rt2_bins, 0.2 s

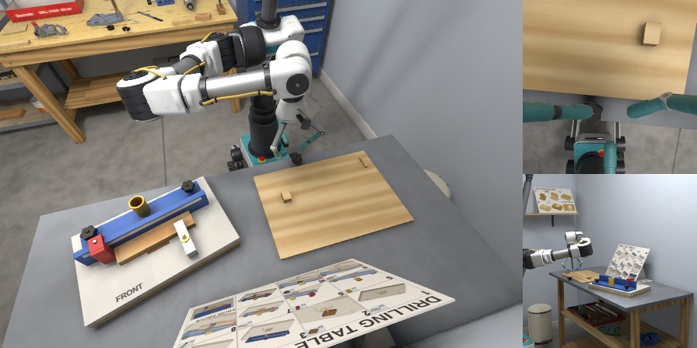R 499 -102 67, 9 2 -100, -49 -87 -6, 45, tips 0 -29 168, 25 14 167, -26 15 168. Base. Camera 963 -364 654, -57 20 -79, 36 93 -2

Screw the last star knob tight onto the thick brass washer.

0 122 141 116 125 137 155 189 128 128 128 128 128 128 128 128 128 128 128 128
